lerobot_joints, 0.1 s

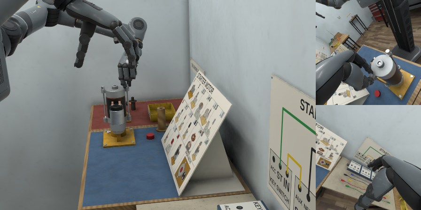R joints 57 79 -17 111 -102 96 -141, 502 -219 1285, 0 0 -100, 100 0 0, 96, tips 17 -13 122, 29 106 123, 6 107 125, -18 107 121. L joints 54 99 -76 80 -38 85 60, 446 432 1062, 2 -1 -100, 21 98 0, 0, tips 16 -36 123, 24 -58 124, 6 -44 69, -13 -40 61. Torso joints 734. Base. Camera 675 -1080 1461, -7 95 -31, 100 6 -5
{"right_j1.pos": 57.1, "right_j2.pos": 79.1, "right_j3.pos": -16.8, "right_j4.pos": 110.7, "right_j5.pos": -101.5, "right_j6.pos": 96.4, "right_j7.pos": -140.7, "right_grip.pos": 100, "right_thumb_x.pos": 16.8, "right_thumb_y.pos": -12.7, "right_thumb_z.pos": 121.9, "right_index_x.pos": 29.1, "right_index_y.pos": 106.0, "right_index_z.pos": 123.5, "right_middle_x.pos": 5.6, "right_middle_y.pos": 107.0, "right_middle_z.pos": 124.6, "right_ring_x.pos": -18.0, "right_ring_y.pos": 106.8, "right_ring_z.pos": 121.1, "left_j1.pos": 54.4, "left_j2.pos": 98.9, "left_j3.pos": -76.5, "left_j4.pos": 79.8, "left_j5.pos": -37.9, "left_j6.pos": 85.2, "left_j7.pos": 60.3, "left_grip.pos": 0, "left_thumb_x.pos": 15.9, "left_thumb_y.pos": -35.7, "left_thumb_z.pos": 123.1, "left_index_x.pos": 24.5, "left_index_y.pos": -57.5, "left_index_z.pos": 124.2, "left_middle_x.pos": 5.6, "left_middle_y.pos": -44.0, "left_middle_z.pos": 68.9, "left_ring_x.pos": -13.2, "left_ring_y.pos": -40.1, "left_ring_z.pos": 61.3, "t1.pos": 733.7, "forward.pos": 0.0, "left.pos": 0.0, "turn_left.pos": 0.0}

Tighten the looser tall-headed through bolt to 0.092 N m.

{"right_j1.pos": 57.1, "right_j2.pos": 79.1, "right_j3.pos": -16.8, "right_j4.pos": 110.5, "right_j5.pos": -101.5, "right_j6.pos": 96.3, "right_j7.pos": -140.8, "right_grip.pos": 100, "right_thumb_x.pos": 16.8, "right_thumb_y.pos": -12.7, "right_thumb_z.pos": 121.9, "right_index_x.pos": 29.1, "right_index_y.pos": 105.9, "right_index_z.pos": 123.5, "right_middle_x.pos": 5.6, "right_middle_y.pos": 107.0, "right_middle_z.pos": 124.6, "right_ring_x.pos": -18.0, "right_ring_y.pos": 106.8, "right_ring_z.pos": 121.1, "left_j1.pos": 60.2, "left_j2.pos": 95.0, "left_j3.pos": -80.0, "left_j4.pos": 76.7, "left_j5.pos": -43.2, "left_j6.pos": 92.5, "left_j7.pos": 52.0, "left_grip.pos": 0, "left_thumb_x.pos": 21.0, "left_thumb_y.pos": -65.7, "left_thumb_z.pos": 109.1, "left_index_x.pos": 22.5, "left_index_y.pos": -28.5, "left_index_z.pos": 108.2, "left_middle_x.pos": 5.6, "left_middle_y.pos": -44.0, "left_middle_z.pos": 66.8, "left_ring_x.pos": -13.2, "left_ring_y.pos": -40.1, "left_ring_z.pos": 59.2, "t1.pos": 732.9, "forward.pos": 0.0, "left.pos": 0.0, "turn_left.pos": 0.0}
